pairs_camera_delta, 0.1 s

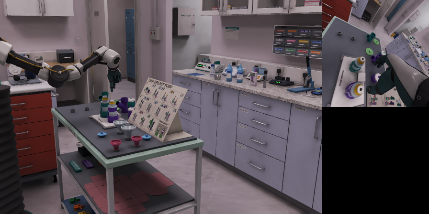R -292 -115 1934, 0 96 28, -8 -28 96, 70, tips 15 4 124, 24 89 125, 6 89 125, -10 40 66, -21 39 60. Base. Camera 613, 0 -97 -26

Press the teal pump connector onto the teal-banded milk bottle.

position x=+3 y=+2 z=+4 rotation rx=-0.2 ry=-0.1 rz=+0.1 grip=-1 thumb thumb_x=+0 thumb_y=+0 thumb_z=+0 index index_x=+0 index_y=+0 index_z=+0 middle middle_x=+0 middle_y=+0 middle_z=+0 ring ring_x=+0 ring_y=+0 ring_z=+0 little little_x=+0 little_y=+0 little_z=+0 | base forward=+30 left=-8 turn_left=+4.6
